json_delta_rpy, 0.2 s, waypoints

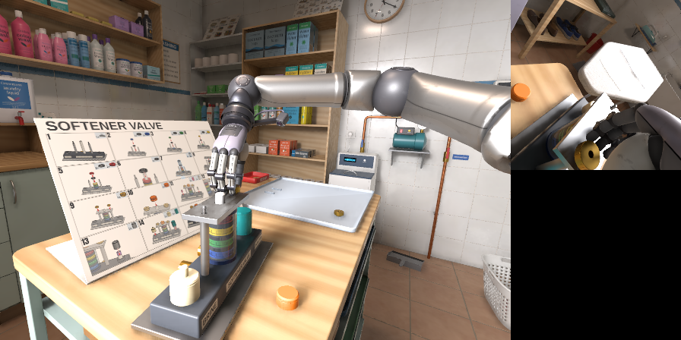R 489 -161 152, 0 0 -100, -28 96 0, 34, tips 13 16 104, 18 62 105, 3 62 105, -11 63 102. Base. Camera 232 201 271, 50 -85 -19, -86 -51 3

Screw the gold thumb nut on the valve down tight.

{"arm": {"position": {"x": -0.3, "y": 0.1, "z": -0.8}, "rotation": {"roll": 0.1, "pitch": 0.0, "yaw": 29.5}, "grip": 0.31, "thumb": {"thumb_x": -0.1, "thumb_y": 4.2, "thumb_z": 0.0}, "index": {"index_x": 0.0, "index_y": -3.4, "index_z": 0.0}, "middle": {"middle_x": 0.0, "middle_y": -4.2, "middle_z": 0.0}, "ring": {"ring_x": 0.0, "ring_y": -5.0, "ring_z": 0.0}}, "base": {"forward": 0.1, "left": 0.4, "turn_left": 0.0}}
